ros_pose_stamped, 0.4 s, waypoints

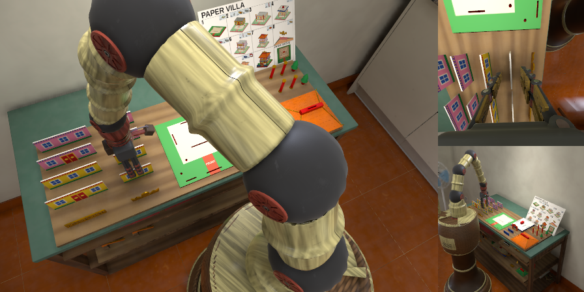R 541 24 122, -1 0 -100, -91 42 0, 46. Base. Camera 120 173 984, 27 -39 -88, -76 -65 6
pose: {position: {x: 0.5413, y: 0.0243, z: 0.1219}, orientation: {x: 0.540, y: -0.842, z: 0.001, w: 0.004}}
gripper: {position: 0.0457}
base: {forward: 0.0000, left: 0.0000, turn_left: 0.000}

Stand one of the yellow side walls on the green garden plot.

pose: {position: {x: 0.5443, y: 0.0269, z: 0.0818}, orientation: {x: 0.540, y: -0.842, z: -0.002, w: -0.005}}
base: {forward: 0.0002, left: 0.0001, turn_left: 0.000}
